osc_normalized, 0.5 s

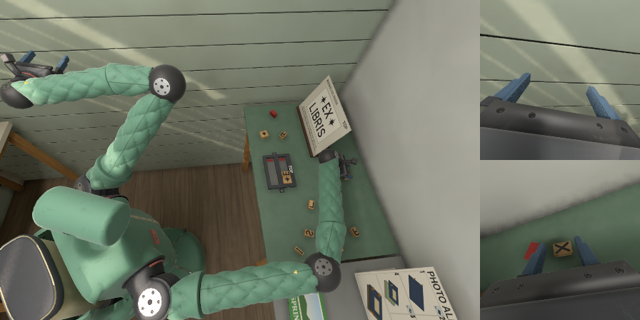R 1066 -371 921, 58 -50 -65, -66 -75 0, 56. L 240 669 1346, 67 74 -7, 73 -67 -10, 110. Base. Camera 298 -349 1947, 32 33 -89, 76 -65 4

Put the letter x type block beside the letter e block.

[0.047, -0.039, -0.169, -0.012, -0.003, -0.015, -0.01, 0.005, 0.002, -0.002, 0.000, 0.000, 0.000, -1.00, 0.000, 0.000, 0.000]
